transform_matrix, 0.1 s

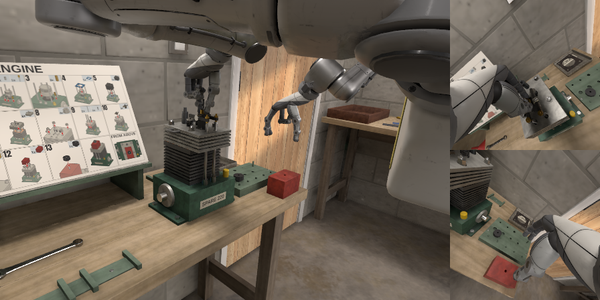R 531 -297 202, 0 1 -100, 100 -1 0, 83, tips 10 1 134, 26 101 136, 7 100 135, -11 44 71. L 614 -26 294, 0 0 -100, -100 2 0, 3, tips 16 -37 135, 17 -64 136, 7 -47 80, -11 -43 71. Base. Camera 42 512 422, 64 -71 -29, -73 -68 6
right matrix: 0.005 1.000 0.000 0.531 1.000 -0.005 0.006 -0.297 0.006 0.000 -1.000 0.202; gripper: 0.083; thumb: 0.010 0.001 0.134; index: 0.026 0.101 0.136; middle: 0.007 0.100 0.135; ring: -0.011 0.044 0.071
left matrix: -0.023 -1.000 0.001 0.614 -1.000 0.023 -0.005 -0.026 0.005 -0.001 -1.000 0.294; gripper: 0.003; thumb: 0.016 -0.037 0.135; index: 0.017 -0.064 0.136; middle: 0.007 -0.047 0.080; ring: -0.011 -0.043 0.071
base: 0.000 0.000 0.000

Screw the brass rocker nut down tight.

right matrix: 0.005 1.000 0.000 0.531 1.000 -0.005 0.004 -0.297 0.004 0.000 -1.000 0.202; thumb: 0.011 0.002 0.134; index: 0.026 0.100 0.136
left matrix: -0.279 -0.960 -0.001 0.615 -0.960 0.279 -0.003 -0.027 0.003 0.001 -1.000 0.295; gripper: 0.000; thumb: 0.017 -0.048 0.132; index: 0.019 -0.051 0.132; middle: 0.007 -0.047 0.076; ring: -0.011 -0.043 0.068
